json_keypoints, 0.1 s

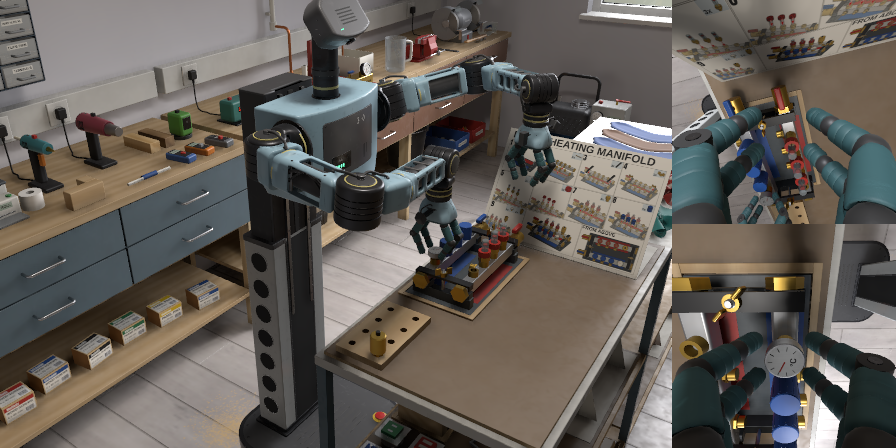R 353 22 110, 0 -1 -100, -100 0 0, 35, tips 19 -25 131, 19 26 131, -19 25 131, -19 -25 131. L 463 282 230, 0 0 -100, 97 -26 0, 37, tips 19 27 131, 19 -27 131, -19 -26 131, -19 27 131. Base. Camera 996 -1211 889, -54 71 -46, 80 60 -2
{"right": {"points": [352.9, 22.3, 229.8, 380.4, 21.7, 109.8, 325.6, 21.6, 109.8], "thumb": [18.9, -25.4, 130.6], "index": [18.6, 25.6, 130.6], "middle": [-18.6, 25.2, 130.6], "ring": [-18.6, -25.4, 130.8]}, "left": {"points": [463.3, 281.7, 350.2, 491.0, 274.3, 230.2, 435.6, 289.1, 230.2], "thumb": [18.6, 26.6, 131.5], "index": [18.6, -26.9, 131.3], "middle": [-18.6, -26.1, 130.7], "ring": [-18.6, 26.6, 131.1]}, "base": [0.0, 0.0, 0.000]}

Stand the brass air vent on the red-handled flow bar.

{"right": {"points": [360.8, -27.0, 256.8, 384.2, -21.8, 136.8, 337.7, -33.7, 136.8], "thumb": [18.9, -22.0, 130.1], "index": [18.6, 21.6, 130.6], "middle": [-18.6, 21.3, 130.6], "ring": [-18.6, -21.0, 130.3]}, "left": {"points": [463.1, 281.4, 350.4, 490.9, 274.1, 230.4, 435.5, 288.9, 230.3], "index": [18.6, -27.0, 131.3], "middle": [-18.6, -26.4, 130.7], "ring": [-18.6, 26.4, 131.2]}, "base": [0.0, 0.1, 0.000]}
